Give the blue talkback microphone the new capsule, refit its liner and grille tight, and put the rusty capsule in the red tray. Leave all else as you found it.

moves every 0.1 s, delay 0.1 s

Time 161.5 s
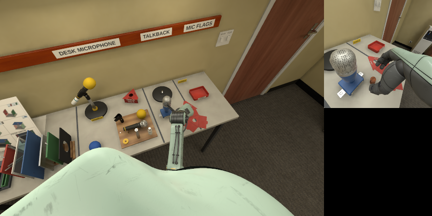C555 R528706382475591533580500559067t519513648i531599650m508599650r487549580e510664257 E546555

R501515499502498501500
R500510500
hold
R500501500
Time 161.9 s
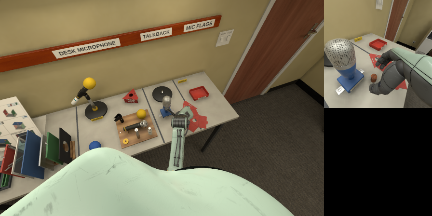C555 R528711382473590535579500562067t519513648i531599650m508599650r487549580e510664255 E546555

hold
hold
R501508505500499500500t500502500i500499500m500499500
R501515510t500505500i500495500m500495500
R501518508500498501500t500508500i500492500m500492500
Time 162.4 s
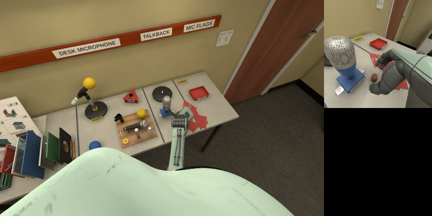C555 R528715384473590534578500562064t519515648i531598650m508598650r487549580e510664258 E546555

R501518504t500505500i500494500m500494500
R501514501500499500500t501509500i499496500m500496499r500500499
R500508500t500499500m500499500r500499500
R500504499t500501500i500496500m500496500
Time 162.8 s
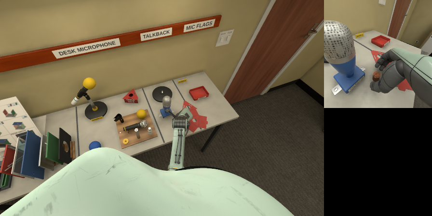C555 R528721385472590533577500564050t520523648i530591650m508591649r487549579e511663259 E546555

R500502500t500501500i500499500m500499500
Rt501518497i499492499m500492498r500501498
Rt500501500i500499500m500499500r500501500
Rt500499500
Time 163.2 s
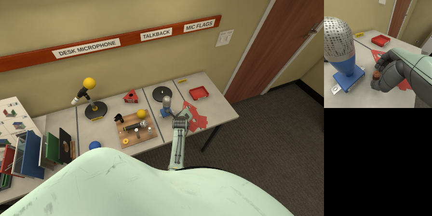C555 R528722385472590534577500564036t520531647i530585649m508586649r487549579e511663259 E546555

Rm500502501r500500501
Rt500500501i500499500m500499500
Rt500503500i500495500m500495500
Rt500505500
Rt500505500i500495500m500495500
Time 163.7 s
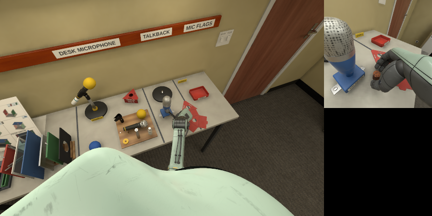C555 R528722385472590534577500564041t520526649i531586650m508586650r487549580e511663259 E546555

Ri500495500m500495500
Rt499503500i500495500m500495500
Rt499503500i500495500m500495500
Rt500504500i500495500m500495500
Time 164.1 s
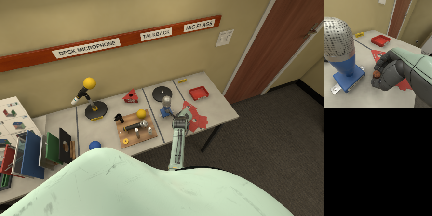C555 R528722385472590534577500564030t520531649i531579650m508580650r487549580e511663259 E546555

Rt500504500i500495500m500495500
Rt500504500i500495500m500495500
Rt500499500i500495500m500495500
Rt500503499i500499499m500499499
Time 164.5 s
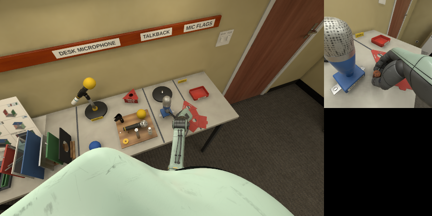C555 R528722385472590534577500564021t520534649i531574650m508574650r487549580e511663259 E546555

Rt501509498i499497499m500497498r500500498
Rt501516496i499496498m500496497r500500496
R500499500t501516496i499494498m500494498
R500493500t501515496i499492498m499493498r500500496
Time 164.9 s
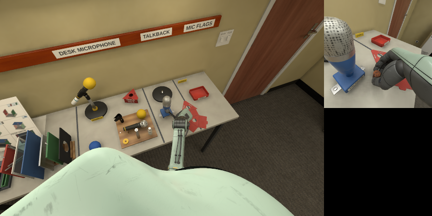C555 R528722385472590534577500564019t520536648i531573650m508574649r487549577e511663259 E546555

R500485500r500500497
R503477503500501500500m499492497r500500497
R507473509499502500500m500493497r500501497
R515473519499503500500
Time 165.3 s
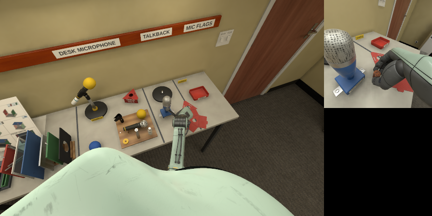C555 R529716386472590534577500563018t520536648i531573650m508573650r487549573e511663259 E546555

R522475528500503500500r500501497
R525476533500504500500
R527476535500505500500r500501497
R527476535500505500500
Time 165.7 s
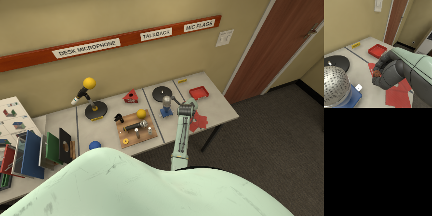C555 R539703399474590535581501559018t520536648i531573650m508573650r487550570e515659276 E546555

R527476534500505500500
R527476534500506499500
R527476534500506499500
R527476534500505500500
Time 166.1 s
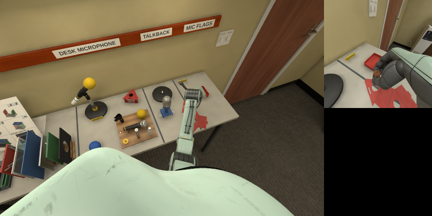C555 R550694413476590536585501553018t520536648i531573650m508573650r487551568e520652289 E546555

R526476533500505500500
R524477531501504499500
R522480528501504499500
R520482524
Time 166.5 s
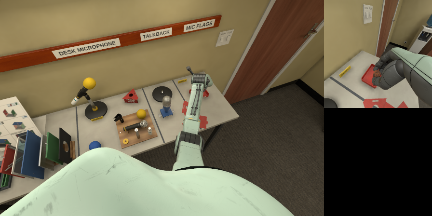C555 R563682429479590538589501546018t520536648i531573650m508573650r487551568e527637308 E546555

R517484521500502500500
R514487518500502500500
R512490515500502499500
R508495511
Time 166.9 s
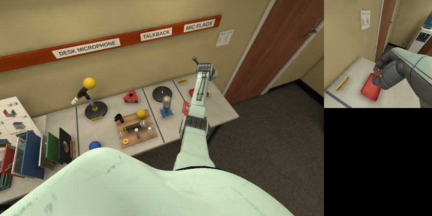C555 R570676437480590539590501543018t520536648i531573650m508573650r487551568e531629316 E546555

R505499507
R503501502501501500500
hold
hold
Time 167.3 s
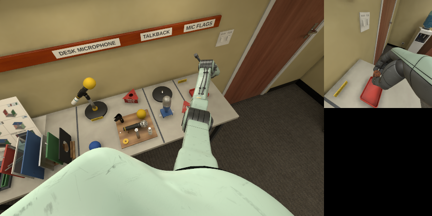C555 R573676441481590539591501542018t520536648i531573650m508573650r487551568e532624320 E546555

hold
hold
R500503500e500503501
R500509500e500509501
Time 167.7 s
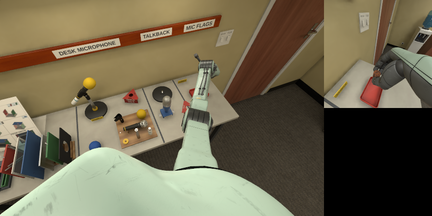C555 R573676441481590539591500542018t520536648i531573650m508573650r487551568e532624320 E546555

R500516500e500516501
R500521500e500519500
R500524500e500519500
R500522500e500518501
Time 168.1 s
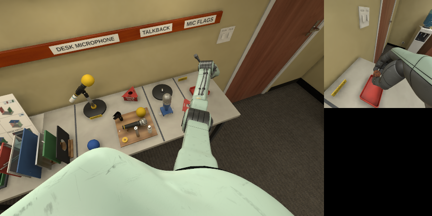C555 R573677441481590539591500542018t520536648i531573650m508573650r487551568e532624320 E546555

R500519500e500518500
R500517500e500518500
R500518500e500519500
R500519500e500520500
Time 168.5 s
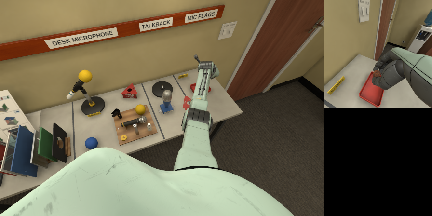C555 R573677441481590539591500542018t520536648i531573650m508573650r487551568e532624320 E546555

R500518500e500520500
R500519500e500519500
R500519499e500519500
R500517499e500519500
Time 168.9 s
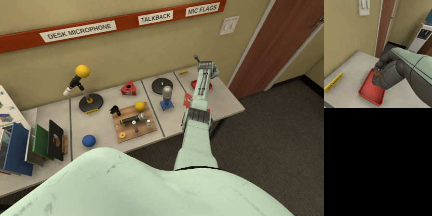C555 R573678441481590539591500542018t520536648i531573650m508573650r487551568e532624320 E546555

R500516500e500518500
R500517500e500518501
R500514500e500519500
R500507500e500514500
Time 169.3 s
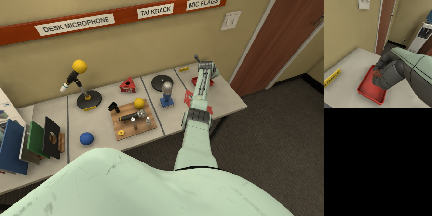C555 R573677441481590539591500542018t520536648i531573650m508573650r487551568e532623320 E546555

Re500505500
hold
hold
hold
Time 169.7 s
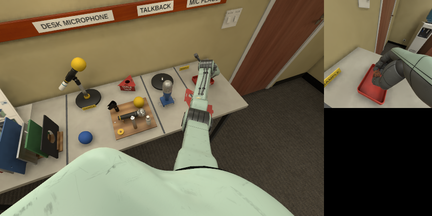C555 R573675441481590540591500542018t520536648i531573650m508573650r487551568e532624320 E546555

R500501500
R501504501
R502510502
R502515503
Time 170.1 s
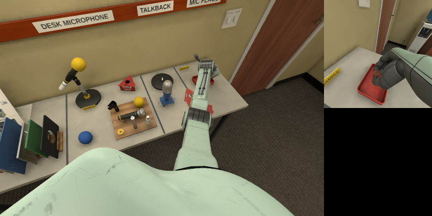C555 R573677441481590539591500542018t520536648i531573650m508573650r487551568e532623320 E546555

R501517502
R501515501
R500512501
R500509500
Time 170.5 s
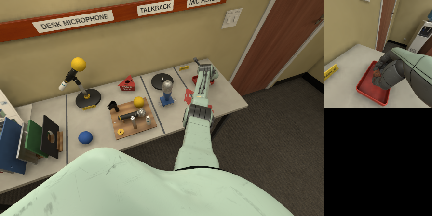C555 R573684442481590539591500542018t520536648i531573650m508573650r487551568e533620322 E546555

R500507499
R500504500
R500502500
hold
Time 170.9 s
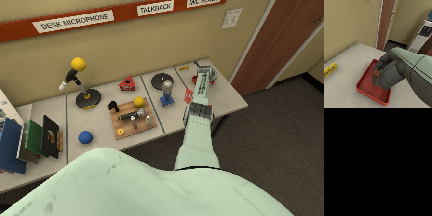C555 R573686443481590540591500542018t520536648i531572650m508573650r487551568e533619323 E546555

hold
R500502500499499500500t501507499i499496499m500497499
Rt500501500i500500501m500500501
R500502500500499500500t500499500i500501500m500501500
hold
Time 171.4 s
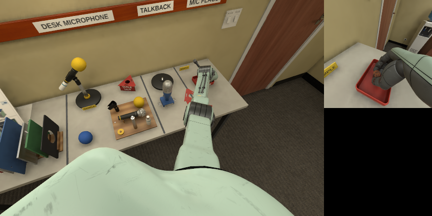C555 R573686443481590539590500543020t520534649i531573651m508574650r487551568e534619323 E546555

R500501500t500499499i500501499m500501499
R500499500500499500500i500502500m500502500
R500494500t500496500i500506500m500506500r500500501
R501487500t500492500i500510500m500510500r500498505
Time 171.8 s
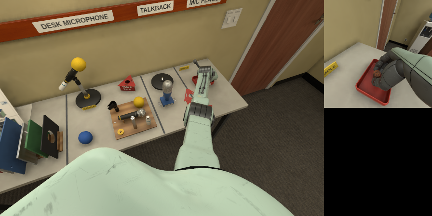C555 R573686442481590539590500544023t520533648i531575650m508575650r487551568e534619322 E546555

R501480499502500501500t500493501r500497507
R502476498504500502500t500497500r500498508
R508475496511501506500r500500506
R516476493518501509500r500500504
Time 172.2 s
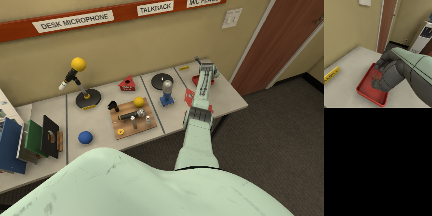C555 R574676442479587544590500544039t519526649i531584650m508585650r487548576e534626317 E546555

R521483490520500510500t500501500r500500503
R523488490519500510500
R521492492516501508500
R517494494513501506500
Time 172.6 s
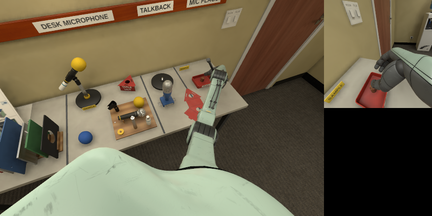C555 R583668439468568566590500543038t520527648i531584650m508585650r487548580e539635307 E546555

R513497495509500504500
R509499496505500502500
R505500498503501501500
hold
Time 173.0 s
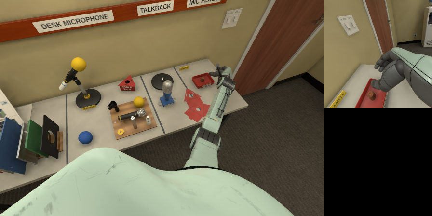C555 R588667438465558574591500542038t520527648i531584650m508585650r487548580e541637304 E546555

hold
hold
hold
hold
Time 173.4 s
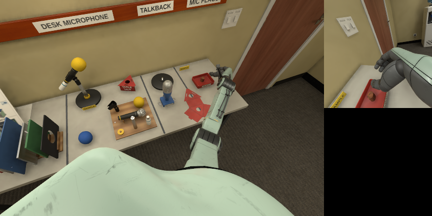C555 R588667437466558574591500542038t520527648i531584650m508585650r487548580e541637304 E546555

hold
hold
hold
hold
